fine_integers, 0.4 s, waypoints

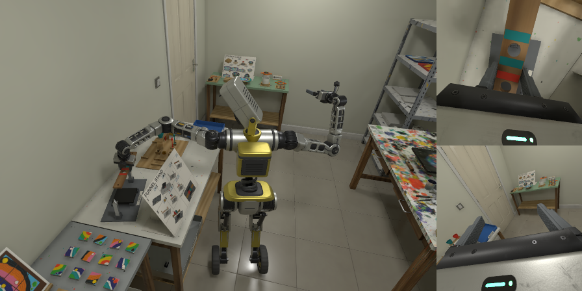R 360 -441 1326, 94 33 -9, 31 -94 -13, 110. L 24 732 958, 31 17 -94, -2 -98 -18, 46. Base. Camera -1187 247 1929, 83 -4 -55, -3 -100 3
36043,-44112,132611,-21054,-2109,-18731,11000,2437,73166,95753,-29248,697,-4601,4608,0,0,0

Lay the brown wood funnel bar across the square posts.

36022,-44187,132585,-21061,-2101,-18730,11000,-5341,74004,95153,-29161,160,-4583,3672,-4,-2,7
